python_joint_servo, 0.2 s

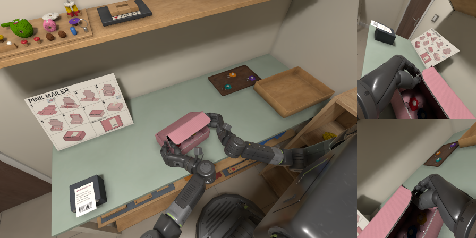R joints 8 13 -41 111 -51 -70 144, 495 -109 944, 89 33 -31, 35 -94 0, 3, tips 17 38 124, 22 57 126, 5 56 127, -12 53 121, -27 61 109. L joints 41 31 -82 111 149 93 -8, 496 109 945, 88 -36 -30, -38 -93 -1, 0, tips 15 -42 124, 22 -56 127, 4 -55 126, -13 -52 121, -27 -50 109. Torso joints 354. Base. Camera 156 289 1640, 48 -35 -80, -64 -77 -4
right.servo_j([0.140, 0.224, -0.713, 1.932, -0.897, -1.218, 2.505])
right.gripper.move(0.003)
right.move_thumb(0.017, 0.038, 0.124)
right.move_index(0.022, 0.057, 0.126)
right.move_middle(0.005, 0.056, 0.127)
right.move_ring(-0.012, 0.053, 0.121)
right.move_little(-0.027, 0.061, 0.109)
left.servo_j([0.718, 0.543, -1.430, 1.937, 2.593, 1.629, -0.136])
left.gripper.move(0.000)
left.move_thumb(0.015, -0.042, 0.124)
left.move_index(0.022, -0.056, 0.127)
left.move_middle(0.004, -0.055, 0.126)
left.move_ring(-0.013, -0.052, 0.121)
left.move_little(-0.027, -0.050, 0.109)
torso.move(0.354)
base.move(0.000, 0.000, 0.000)

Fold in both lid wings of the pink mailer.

right.servo_j([0.142, 0.224, -0.714, 1.929, -0.889, -1.215, 2.502])
right.gripper.move(0.007)
right.move_thumb(0.017, 0.037, 0.124)
right.move_index(0.022, 0.059, 0.126)
right.move_middle(0.005, 0.058, 0.127)
right.move_ring(-0.012, 0.055, 0.121)
right.move_little(-0.027, 0.063, 0.109)
left.servo_j([0.720, 0.542, -1.429, 1.937, 2.600, 1.622, -0.138])
left.move_thumb(0.019, -0.064, 0.115)
left.move_index(0.020, -0.039, 0.121)
left.move_middle(0.004, -0.049, 0.123)
left.move_ring(-0.012, -0.051, 0.120)
left.move_little(-0.027, -0.051, 0.109)
